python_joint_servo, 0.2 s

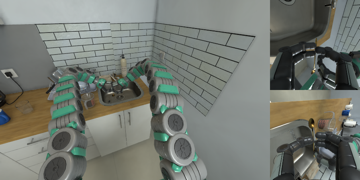R joints -11 18 11 12 37 28 -104, 749 -4 267, 0 77 -64, 0 64 77, 2, tips 0 -11 129, 12 9 131, -12 8 131. L joints -15 24 13 3 43 34 87, 809 -1 251, -3 -77 -64, 3 -64 77, 0, tips 0 9 129, 12 -6 129, -12 -5 129. Camera 35 -20 797, 78 -19 -60, -23 -97 0
right.servo_j([-0.195, 0.314, 0.197, 0.212, 0.642, 0.489, -1.810])
right.gripper.move(0.002)
right.move_thumb(0.000, -0.011, 0.129)
right.move_index(0.012, 0.009, 0.131)
right.move_middle(-0.012, 0.008, 0.131)
left.servo_j([-0.263, 0.422, 0.225, 0.058, 0.744, 0.587, 1.525])
left.gripper.move(0.000)
left.move_thumb(0.000, 0.009, 0.129)
left.move_index(0.012, -0.006, 0.129)
left.move_middle(-0.012, -0.005, 0.129)

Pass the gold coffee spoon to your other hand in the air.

right.servo_j([-0.169, 0.311, 0.204, 0.196, 0.622, 0.517, -1.789])
right.gripper.move(0.025)
right.move_thumb(0.000, -0.024, 0.130)
right.move_index(0.012, 0.023, 0.131)
right.move_middle(-0.012, 0.022, 0.131)
left.move_thumb(0.000, 0.005, 0.127)
left.move_index(0.012, -0.004, 0.129)
left.move_middle(-0.012, -0.003, 0.130)
